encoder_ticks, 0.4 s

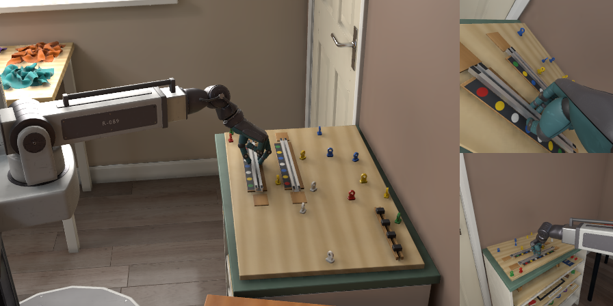R joints -6 88 41 -24 -58 26, 665 8 819, -7 -17 -98, 96 -27 -2, 17, tips 16 31 122, 24 62 123, 6 63 122, -8 29 64, -17 31 56. Torso joints 543. Base. Camera 150 -1560 1793, 23 84 -50, 96 -29 -3
1977,3044,41,1770,1385,2343,17,16,31,122,24,62,123,6,63,122,-8,29,64,-17,31,56,543,0,0,2048

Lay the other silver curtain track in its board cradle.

1973,3036,33,1762,1418,2359,2,17,41,119,22,57,122,6,59,121,-8,29,63,-16,31,57,543,0,0,2048
